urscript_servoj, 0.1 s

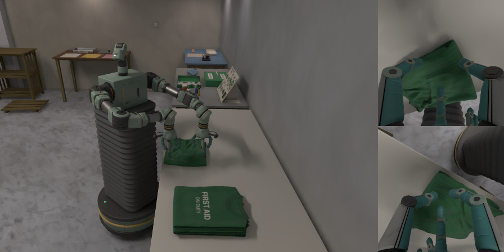R joints 86 19 -94 96 119 -100 -22, 486 -39 104, -3 3 -100, -64 77 5, 30, tips 0 -16 146, 23 13 146, -23 13 146. L joints 77 11 -69 54 111 -124 -147, 626 107 108, -3 3 -100, 64 -76 -4, 81, tips 0 48 146, 42 -24 147, -42 -25 147. Torso joints 371. Base. Camera 1497 -1073 983, -57 69 -44, 76 65 2
servoj([1.5067, 0.3379, -1.6447, 1.6712, 2.0722, -1.7509, -0.3895]) # right
rq_move(202) # right
set_thumb([0.000, -0.016, 0.146]) # right
set_index([0.023, 0.013, 0.146]) # right
set_middle([-0.023, 0.013, 0.146]) # right
servoj([1.3434, 0.1858, -1.2001, 0.9484, 1.9432, -2.1588, -2.5628]) # left
rq_move(109) # left
set_thumb([0.000, 0.048, 0.146]) # left
set_index([0.042, -0.024, 0.147]) # left
set_middle([-0.042, -0.025, 0.147]) # left
set_torso([0.371])
set_base([0.000, 0.000, 0.0000])

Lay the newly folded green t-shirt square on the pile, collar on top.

servoj([1.4978, 0.3216, -1.6430, 1.6577, 2.0696, -1.7447, -0.3908]) # right
set_thumb([0.000, -0.015, 0.147]) # right
set_middle([-0.023, 0.014, 0.146]) # right
servoj([1.3486, 0.1132, -1.1877, 0.8109, 1.8728, -2.1181, -2.6499]) # left
set_thumb([0.000, 0.048, 0.147]) # left
set_base([0.000, 0.000, -0.0004])
